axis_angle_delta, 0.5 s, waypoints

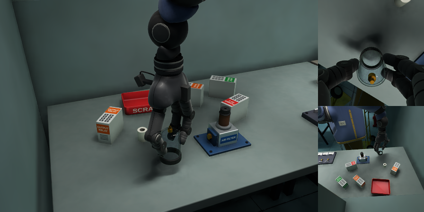R 507 232 85, -1 -1 -100, 30 -96 1, 39, tips 0 -32 176, 15 30 178, -15 30 178. Camera 85 582 482, 70 -53 -48, -61 -79 -1

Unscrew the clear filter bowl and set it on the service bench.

position: 0.0 0.0 -3.2; rotation: 0.00 -0.08 -1.00 5.7; gripper: 2.5; thumb: 0.0 1.6 -0.5; index: 0.0 -1.1 -0.3; middle: 0.0 -1.2 -0.3
